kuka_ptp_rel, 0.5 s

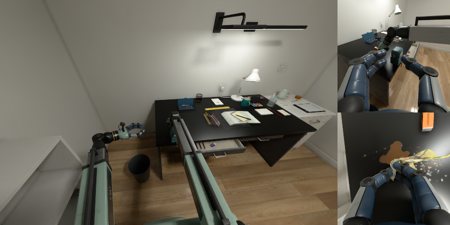R joints -3 84 273 3 -52 103, 868 -120 777, 53 7 -85, -15 -97 -17, 0, tips 0 -7 146, 12 6 148, -12 5 147. L joints 19 88 56 80 -82 -1, 608 111 997, 44 -88 -17, -89 -45 0, 30, tips 0 24 146, 12 -23 146, -12 -23 146. Torso joints 549. Camera 47 -10 1535, 80 -9 -60, -11 -99 0

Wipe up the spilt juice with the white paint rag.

R: PTP_REL {A1 -2.12, A2 -0.28, A3 -2.7, A4 -3.15, A5 1.68, A6 3.39}
L: GRIP(30.5)
